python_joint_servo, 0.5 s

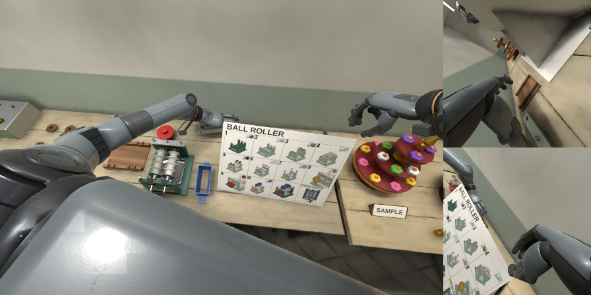R joints 18 64 -14 129 67 -72 10, 521 -215 1148, 0 -1 -100, 78 62 0, 21, tips 17 28 123, 25 66 125, 6 65 125, -13 40 67. L joints 21 46 -37 79 104 -39 -94, 579 219 850, 39 -16 -91, -16 96 -24, 96, tips 17 37 106, 32 -130 106, 6 -131 108, -20 -130 104. Torso joints 809. Base. Head 22 60. Camera 112 25 1546, 46 18 -87, 37 -93 0
right.servo_j([0.315, 1.124, -0.250, 2.246, 1.169, -1.250, 0.168])
right.gripper.move(0.021)
right.move_thumb(0.017, 0.028, 0.123)
right.move_index(0.025, 0.066, 0.125)
right.move_middle(0.006, 0.065, 0.125)
right.move_ring(-0.013, 0.040, 0.067)
left.servo_j([0.360, 0.810, -0.648, 1.376, 1.816, -0.686, -1.649])
left.gripper.move(0.096)
left.move_thumb(0.017, 0.037, 0.106)
left.move_index(0.032, -0.130, 0.106)
left.move_middle(0.006, -0.131, 0.108)
left.move_ring(-0.020, -0.130, 0.104)
torso.move(0.809)
base.move(0.000, 0.000, 0.000)
head.move(0.379, 1.051)

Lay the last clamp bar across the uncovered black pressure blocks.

right.move_ring(-0.013, 0.040, 0.066)
left.servo_j([0.401, 0.904, -0.680, 1.326, 1.797, -0.787, -1.343])
left.move_thumb(0.018, 0.037, 0.106)
left.move_ring(-0.021, -0.130, 0.104)
